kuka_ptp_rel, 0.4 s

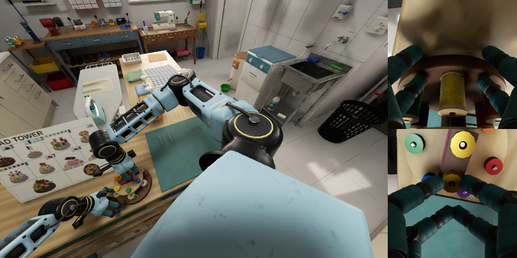R joints 82 37 -103 104 79 -75 90, 431 -115 133, 0 -1 -100, 94 -35 0, 14, tips 19 -15 129, 19 15 130, -19 6 127, -19 -5 127. L joints 76 18 -117 77 -81 40 47, 456 6 26, -4 -35 -94, 99 -10 0, 60, tips 19 38 131, 19 -38 131, -19 -37 131, -19 37 131. Torso joints 889. Base. Head -60 50. Camera 90 -67 684, 32 -55 -77, -86 -51 0

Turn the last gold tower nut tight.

R: PTP_REL {A1 -2.05, A2 -1.27, A3 2.18, A4 0.79, A5 -1.47, A6 -1.56, A7 49.06}
R: GRIP(0.0)
R: SET_thumb({thumb_x 0.0, thumb_y -4.1, thumb_z 2.6})
R: SET_index({index_x 0.0, index_y 6.2, index_z 4.8})
R: SET_middle({middle_x 0.0, middle_y 5.9, middle_z 4.8})
R: SET_ring({ring_x 0.0, ring_y -5.5, ring_z 4.9})
L: PTP_REL {A1 0.03, A2 -0.01, A3 -0.01, A4 0.03, A5 -0.02, A6 0.01, A7 0.05}
L: GRIP(60.0)
L: SET_middle({middle_x 0.0, middle_y -1.1, middle_z 0.6})
